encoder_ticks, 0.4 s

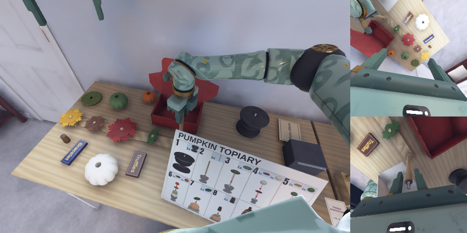R joints 84 31 -97 91 -126 93 -4, 478 -145 1000, 0 0 -100, 61 -80 0, 30. L joints 119 6 -98 43 162 -134 88, 554 96 1336, 0 0 -100, 0 100 0, 110. Torso joints 441. Base. Head -15 50. Camera 109 -20 1474, 62 -16 -77, -26 -97 0
3000,2402,941,3086,609,3107,2007,30,3405,2116,937,2539,3887,520,3052,110,441,0,0,2048,1878,2622

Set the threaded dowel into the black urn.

3007,2404,942,3089,612,3113,2006,7,3405,2116,937,2539,3887,520,3052,110,441,0,0,2048,1878,2622
